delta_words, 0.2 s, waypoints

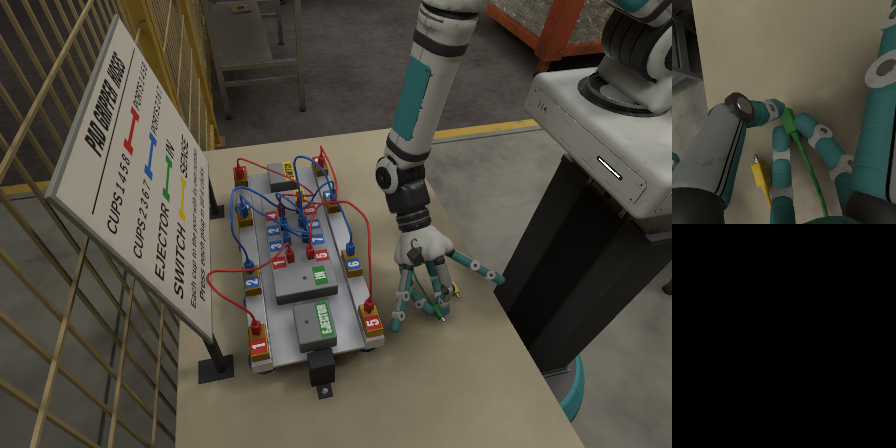R 194 636 399, 30 70 -64, -30 71 64, 17, tips 0 -14 147, 108 -35 133, 12 12 148, -13 13 148, -113 -37 129. Base. Camera 668, 1 73 69, 100 -1 0

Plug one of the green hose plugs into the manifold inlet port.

R left 1 up 22 tipaway 0 close 15t500500500i504499496m492498498r509498498l500500500 B500500500
